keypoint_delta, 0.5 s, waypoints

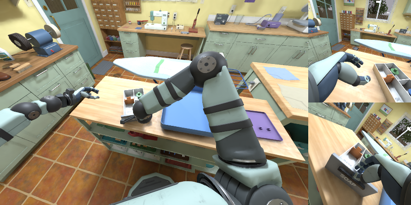R -110 505 347, -22 97 11, -18 -15 97, 11, tips 12 32 104, 18 56 107, 2 56 106, -8 34 55. L -329 418 422, 75 58 33, 41 0 -91, 36, tips 13 -15 105, 20 -64 105, 5 -64 105, -8 -34 56. Base. Head -14 49. Camera 1407, 0 76 65, 100 0 0

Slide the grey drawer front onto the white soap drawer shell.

R536453509485499468478492521t500484500i501509499m502511499r500500500 L500500500501500495498500503t500500500i500500500m500499500r500500500 B500500500 E501500
